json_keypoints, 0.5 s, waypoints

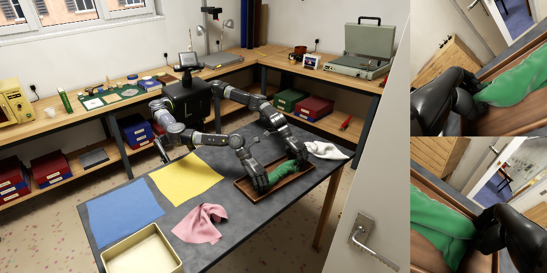R 786 -115 30, 20 -1 -98, 98 -6 20, 28, tips 15 26 124, 21 68 125, 4 68 125, -12 69 122, -27 71 110. L 792 125 32, 21 -1 -98, -98 6 -21, 29, tips 15 -25 124, 21 -68 125, 4 -69 125, -12 -69 121, -28 -71 109. Base. Camera 1319 -738 823, -70 46 -54, 59 80 -8
{"right": {"points": [761.5, -113.4, 147.7, 762.4, -113.4, 25.3, 809.1, -116.1, 35.0], "thumb": [15.0, 25.5, 124.3], "index": [20.7, 68.3, 125.1], "middle": [4.1, 68.3, 125.4], "ring": [-12.3, 69.0, 121.9], "little": [-27.3, 70.8, 109.5]}, "left": {"points": [767.3, 126.3, 149.4, 768.6, 126.3, 27.0, 816.0, 123.6, 37.1], "thumb": [14.8, -24.9, 124.1], "index": [20.7, -68.2, 125.4], "middle": [4.0, -68.8, 125.1], "ring": [-12.4, -68.8, 121.3], "little": [-27.6, -70.9, 108.9]}, "base": [0.0, 0.0, 0.000]}

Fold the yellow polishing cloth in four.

{"right": {"points": [755.8, -122.1, 178.8, 755.8, -121.9, 56.5, 802.4, -124.5, 65.8], "thumb": [14.7, 25.7, 124.8], "index": [20.8, 67.8, 125.8], "middle": [4.1, 68.1, 125.4], "ring": [-12.3, 69.2, 121.9], "little": [-27.2, 70.9, 109.5]}, "left": {"points": [760.9, 134.9, 180.1, 761.0, 135.2, 57.7, 808.6, 132.8, 67.4], "thumb": [15.1, -24.3, 124.3], "index": [20.6, -68.1, 125.4], "middle": [3.9, -68.8, 125.1], "ring": [-12.3, -68.9, 121.3], "little": [-27.5, -71.0, 108.9]}}
